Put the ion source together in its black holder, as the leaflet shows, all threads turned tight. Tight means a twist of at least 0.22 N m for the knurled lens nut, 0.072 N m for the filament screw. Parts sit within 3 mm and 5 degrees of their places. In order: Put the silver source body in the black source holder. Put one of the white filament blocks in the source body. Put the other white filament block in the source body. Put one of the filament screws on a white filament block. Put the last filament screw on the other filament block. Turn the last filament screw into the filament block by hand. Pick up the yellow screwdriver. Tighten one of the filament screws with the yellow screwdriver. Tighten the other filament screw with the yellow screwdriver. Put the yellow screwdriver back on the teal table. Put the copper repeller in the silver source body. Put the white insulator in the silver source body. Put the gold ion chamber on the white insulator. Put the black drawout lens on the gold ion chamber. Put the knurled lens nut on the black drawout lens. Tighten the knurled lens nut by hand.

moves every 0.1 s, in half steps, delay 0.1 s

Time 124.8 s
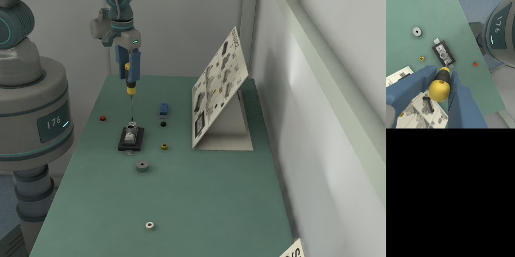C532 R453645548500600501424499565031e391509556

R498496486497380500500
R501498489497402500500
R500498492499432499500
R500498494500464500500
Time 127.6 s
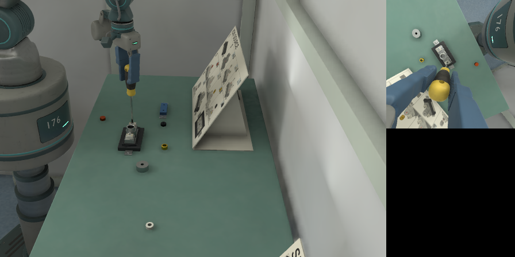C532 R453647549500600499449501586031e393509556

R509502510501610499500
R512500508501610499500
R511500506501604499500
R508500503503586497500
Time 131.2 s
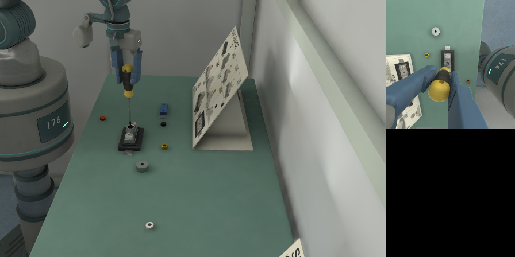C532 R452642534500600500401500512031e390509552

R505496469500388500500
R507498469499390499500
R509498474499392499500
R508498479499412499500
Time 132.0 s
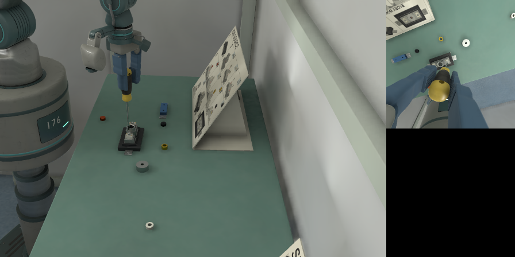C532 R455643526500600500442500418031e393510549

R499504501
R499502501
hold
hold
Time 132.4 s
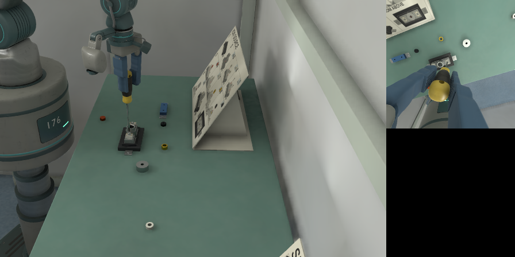C532 R455644526500600500442500418031e394510549

hold
R497502500
R497506500
R497508500
R497508500
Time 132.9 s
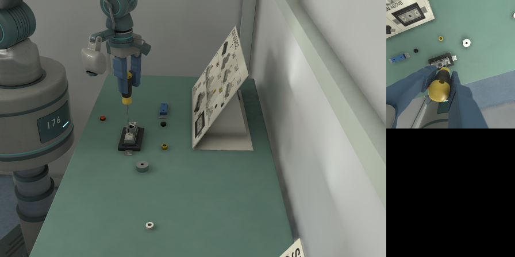C532 R455645526499600500442500418031e395511548

R497504500
hold
hold
R496500501499520501500
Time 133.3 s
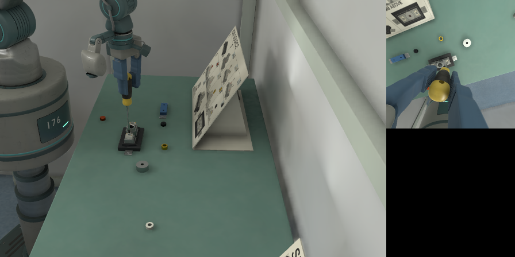C532 R455646526500600501442501418031e396511548

R491500502499544501500
R487500504500576500500
R484500506500602500500
R485500510500616500500
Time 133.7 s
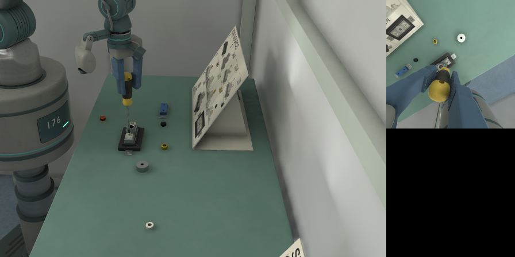C532 R454646527500600501416501445031e395511548

R488500513499618501500
R492500515500618503500
R495500515501618501500
R499500517501618499500
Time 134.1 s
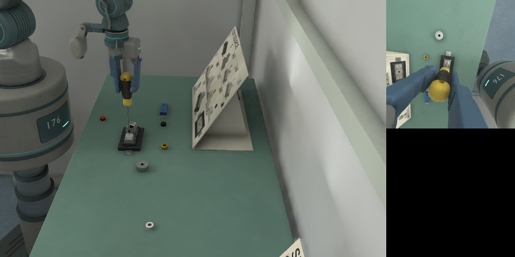C532 R452646529500600500403500525031e393510550

R502500517501618499500
R505500517501618499500
R509500513501616499500
R509500510501616499500
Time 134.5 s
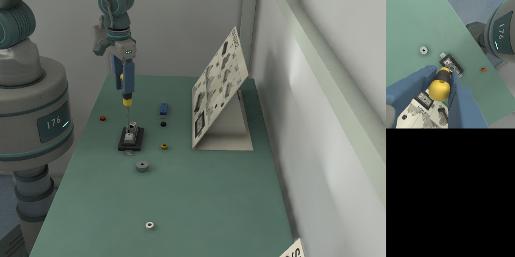C532 R453646532499600499454500589031e393510551

R512500508501618499500
R512500505500618497500
R514500501499618499500
R514500498499618499500
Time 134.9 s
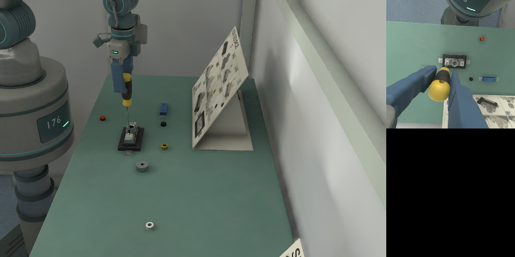C532 R456646534499600500543500590031e395510551

R513500494499618499500
R510500491499616499500
R508500488499616499500
R506500486499618499500
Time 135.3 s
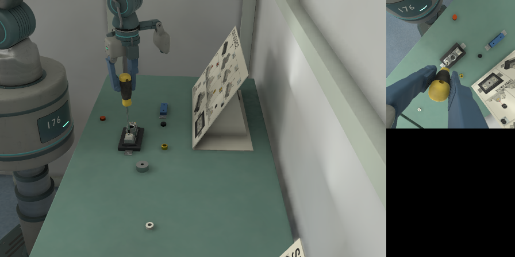C532 R458646533500600501592500539031e397511550

R504500486497618500500
R499500484497618500500
R497500484499616501500
R494500484500618500500
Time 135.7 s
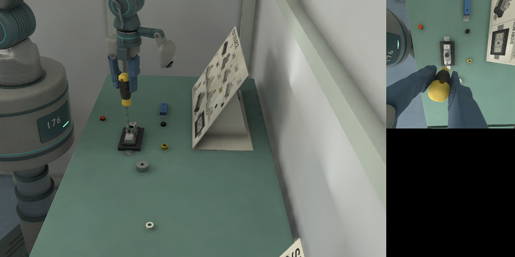C532 R460646530500600500591500458031e398512549

R490500485499618501500
R487500488499618501500
R486500491499612501500
R488500492499592501500
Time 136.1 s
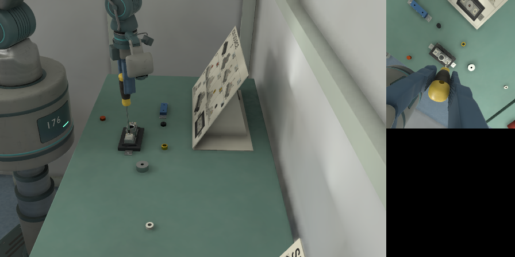C532 R458646527500600501531501405031e398511548

R490500495499564501500
R494496500
R497492500499498501500
R501488501499470501500
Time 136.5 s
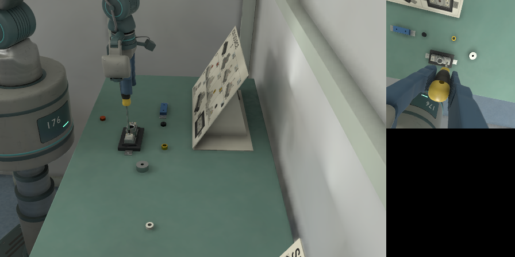C532 R457646527500600500493500400031e397511548

R503488503499450501500
R507492507500420500500
R509496510501394499500
R508498512501382499500
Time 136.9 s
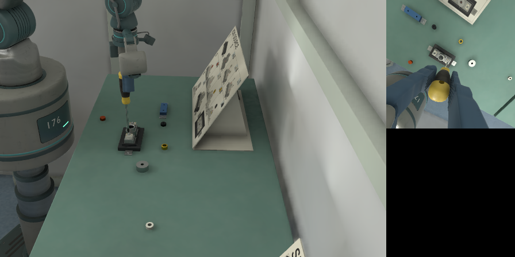C532 R458644527499600500536500407031e396511549

R505498514500380497500
R501496516500378497500
R499496517500378500500
R495498515500378500500
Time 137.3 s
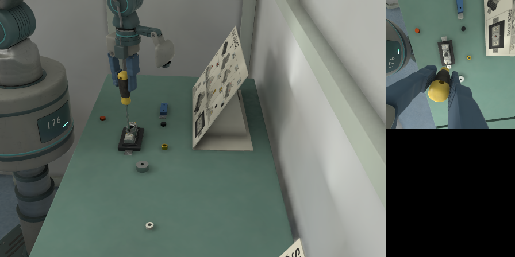C532 R459644530500600500594500466031e397511549

R492498515500378500500
R488498513500378500500
R487496512500378500500
R485498508501376501500
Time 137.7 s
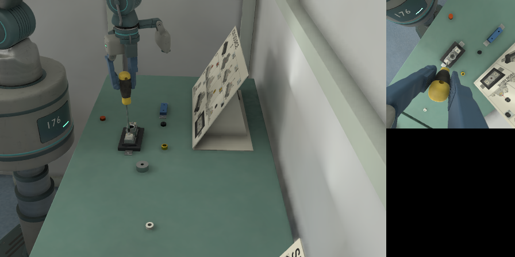C532 R458644533500600500587500549031e396511551

R484498503501376501500
R482498500500378500500
R482496498500378500500
R482496495499378501500
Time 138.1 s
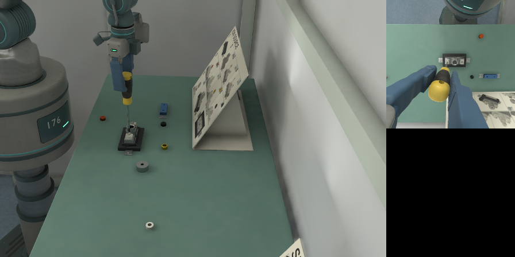C532 R455645534500600500519500598031e394510551

R485498492499376501500
R488498489500376500500
R489498488500378500500
R492498485499378501500
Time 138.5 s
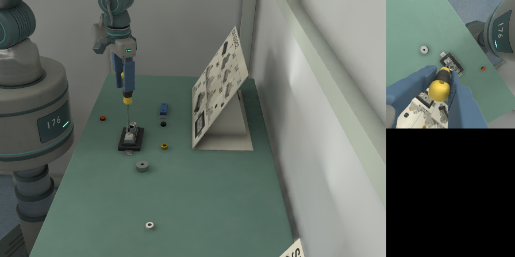C532 R453644532500600501437499578031e392510551

R495498486497382500500
R498498489497404500500
R498496491499432499500
R499496496500462500500
